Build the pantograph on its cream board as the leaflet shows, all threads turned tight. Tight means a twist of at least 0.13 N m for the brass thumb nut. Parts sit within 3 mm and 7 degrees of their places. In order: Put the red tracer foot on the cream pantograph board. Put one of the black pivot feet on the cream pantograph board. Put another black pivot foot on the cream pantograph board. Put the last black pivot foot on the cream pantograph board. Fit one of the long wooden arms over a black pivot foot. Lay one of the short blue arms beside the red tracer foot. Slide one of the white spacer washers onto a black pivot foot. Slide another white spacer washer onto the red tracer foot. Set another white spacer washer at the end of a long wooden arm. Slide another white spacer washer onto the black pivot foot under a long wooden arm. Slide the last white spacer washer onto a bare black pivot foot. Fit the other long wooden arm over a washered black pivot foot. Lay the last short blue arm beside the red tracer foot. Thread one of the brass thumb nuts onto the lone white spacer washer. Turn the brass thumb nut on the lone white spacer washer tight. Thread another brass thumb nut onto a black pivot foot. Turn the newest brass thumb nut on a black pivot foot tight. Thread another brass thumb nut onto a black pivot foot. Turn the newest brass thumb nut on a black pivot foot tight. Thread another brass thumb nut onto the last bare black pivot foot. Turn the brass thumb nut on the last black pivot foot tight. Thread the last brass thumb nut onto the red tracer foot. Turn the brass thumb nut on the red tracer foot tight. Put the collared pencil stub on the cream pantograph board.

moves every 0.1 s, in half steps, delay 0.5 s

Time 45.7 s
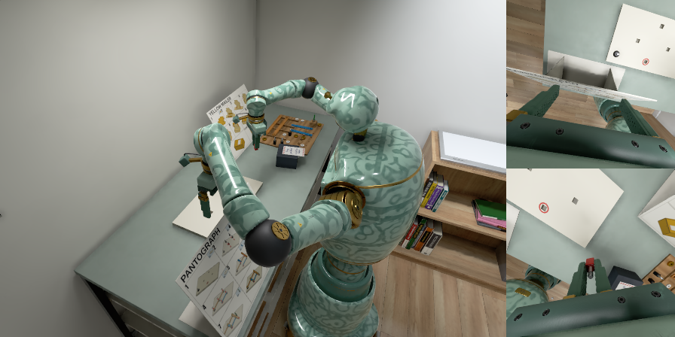C539 R501684507501600501456499590015e557629547 L474651396500600500543500590110e507615335

R456582411501458502500
R458574419499460503500
R467558439499468503500
R478538461499480503500
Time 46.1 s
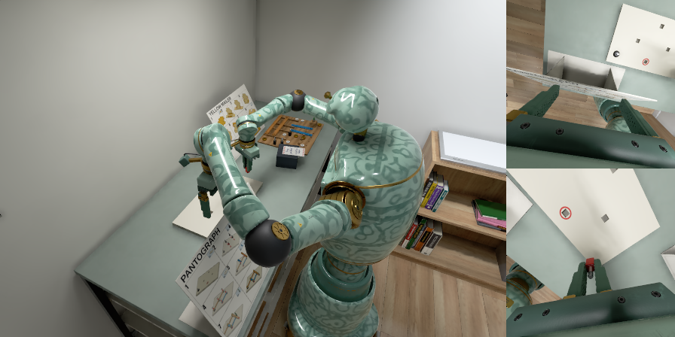C539 R491702488501600500431500572015e544639533 L474651396500600500543500590110e507615335

R489516480501490502500
hold
hold
R501500502
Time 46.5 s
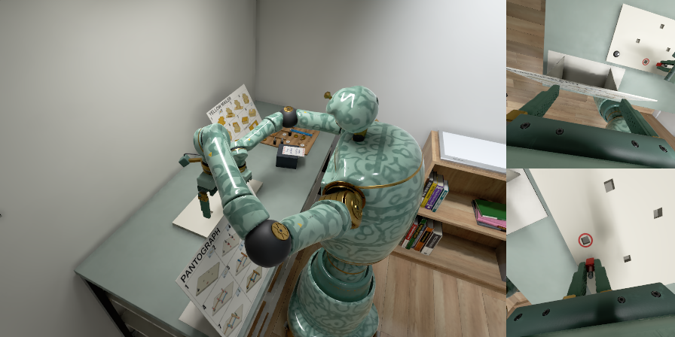C539 R483719471501600500413501549015e536649515 L474651396500600500543500590110e507615335

hold
hold
R502504499
R502510499498500501500
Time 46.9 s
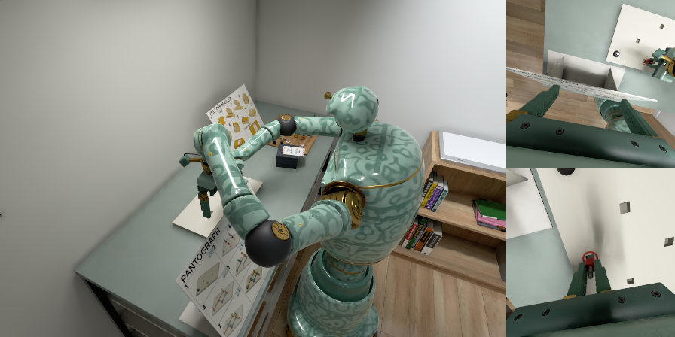C539 R480722467500600501410500543015e535651511 L474651396500600500543500590110e507615335

R502516499
R502516499
R503512501
R503508501
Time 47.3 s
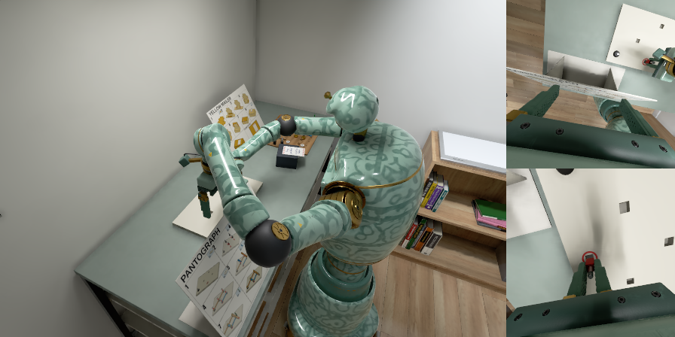C539 R480723467500600501410500543015e535651511 L474651396500600500543500590110e507615335

R501504502
R498506501
R499506498
R501506497
